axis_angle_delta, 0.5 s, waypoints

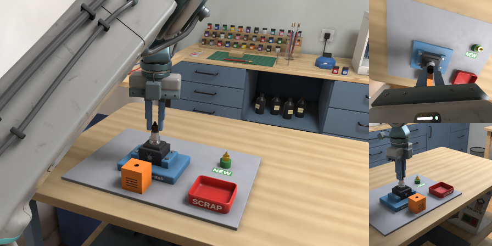R 629 123 925, -1 0 -100, 43 -90 -1, 15. Camera 51 -259 1239, 81 43 -41, 48 -88 4

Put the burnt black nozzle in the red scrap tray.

position: -0.1 0.0 0.1; rotation: 0.13 -0.10 0.99 2.8; gripper: 2.6
